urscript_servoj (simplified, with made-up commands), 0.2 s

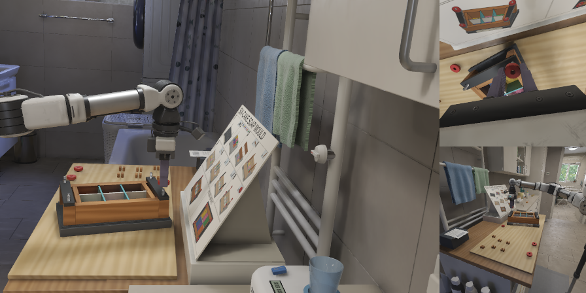R joints 60 98 -84 78 -84 98 -160, 799 -204 139, 0 0 -100, -2 -100 0, 29. Torso joints 617. Camera 760 -1424 552, 14 96 -25, 99 -13 7
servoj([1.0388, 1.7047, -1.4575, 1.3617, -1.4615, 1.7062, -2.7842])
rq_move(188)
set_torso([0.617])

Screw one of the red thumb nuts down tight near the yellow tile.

servoj([1.0408, 1.6971, -1.4636, 1.3672, -1.4674, 1.6979, -2.7816])
rq_move(255)
